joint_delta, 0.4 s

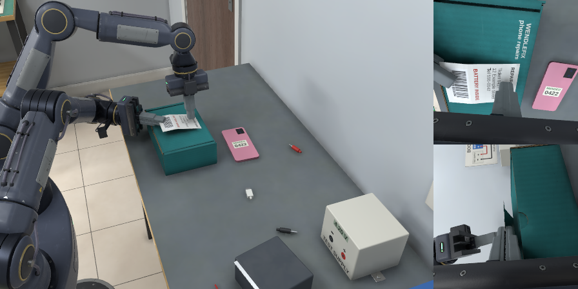R joints -66 85 -4 57 -87 102 34, 474 191 94, 81 -59 0, 0 0 -100, 0. L joints -5 36 1 69 -11 76 -81, 561 180 103, 0 -18 -98, 100 1 0, 0. Torso joints 379. Base. Camera 302 -844 810, 24 75 -61, 94 -33 -2

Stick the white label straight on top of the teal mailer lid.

R500500500500500500499500 L506509499518498472498500 B500500500
